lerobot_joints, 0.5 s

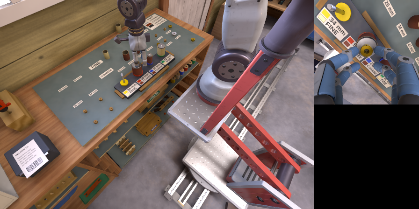R joints -19 14 135 0 31 56, 634 120 938, 0 0 -100, 79 -61 0, 28, tips 19 -22 147, 18 22 147, -18 22 146, -18 -22 146. Torso joints 408. Base. Camera 228 465 1444, 32 -38 -87, -75 -66 1
{"j1.pos": -18.7, "j2.pos": 14.1, "j3.pos": 134.6, "j4.pos": 0.5, "j5.pos": 31.4, "j6.pos": 56.1, "grip.pos": 23, "thumb_x.pos": 18.5, "thumb_y.pos": -22.3, "thumb_z.pos": 146.7, "index_x.pos": 18.4, "index_y.pos": 22.1, "index_z.pos": 146.5, "middle_x.pos": -18.4, "middle_y.pos": 21.8, "middle_z.pos": 146.4, "ring_x.pos": -18.4, "ring_y.pos": -22.0, "ring_z.pos": 146.5, "t1.pos": 408.3, "forward.pos": 0.0, "left.pos": 0.0, "turn_left.pos": 0.0}

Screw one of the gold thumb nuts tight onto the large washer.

{"j1.pos": -17.6, "j2.pos": 15.9, "j3.pos": 131.8, "j4.pos": 0.1, "j5.pos": 32.6, "j6.pos": -10.6, "grip.pos": 23, "thumb_x.pos": 18.5, "thumb_y.pos": -22.5, "thumb_z.pos": 146.0, "index_x.pos": 18.4, "index_y.pos": 22.0, "index_z.pos": 146.5, "middle_x.pos": -18.4, "middle_y.pos": 22.1, "middle_z.pos": 146.0, "ring_x.pos": -18.4, "ring_y.pos": -21.1, "ring_z.pos": 145.8, "t1.pos": 408.3, "forward.pos": 0.0, "left.pos": 0.0, "turn_left.pos": 0.0}
